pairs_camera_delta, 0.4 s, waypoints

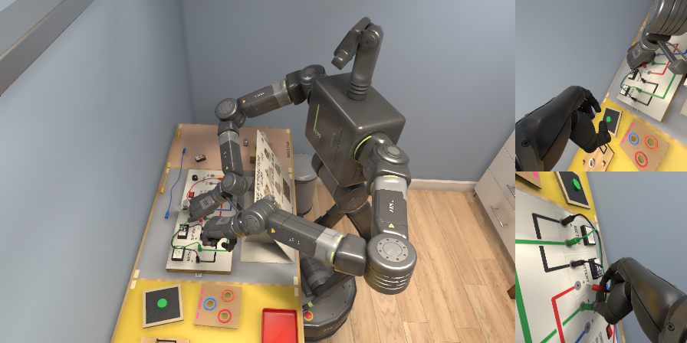R -217 170 1311, -31 40 86, -82 34 -46, 1, tips 18 34 106, 19 57 108, 7 44 65, -10 42 58, -21 41 53. L -114 211 1014, -19 79 59, 86 42 -29, 9, tips 18 -30 106, 18 -64 108, 6 -44 74, -10 -40 66, -21 -39 59. Base. Camera 1118, 4 -71 -70

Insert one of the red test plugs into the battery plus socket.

R: position x=+0 y=+1 z=+2 rotation rx=+0.7 ry=-0.4 rz=+0.8 grip=-1 thumb thumb_x=+1 thumb_y=+4 thumb_z=-2 index index_x=+1 index_y=-4 index_z=-3 middle middle_x=+0 middle_y=+0 middle_z=+0 ring ring_x=+0 ring_y=+0 ring_z=+0 little little_x=+0 little_y=+0 little_z=+0 | L: position x=+0 y=+0 z=+0 rotation rx=-0.1 ry=+0.0 rz=+0.0 grip=+1 thumb thumb_x=+0 thumb_y=+0 thumb_z=+0 index index_x=+0 index_y=+0 index_z=+0 middle middle_x=+0 middle_y=+0 middle_z=+1 ring ring_x=+0 ring_y=+0 ring_z=+0 little little_x=+0 little_y=+0 little_z=+0 | base forward=+0 left=+0 turn_left=+0.0
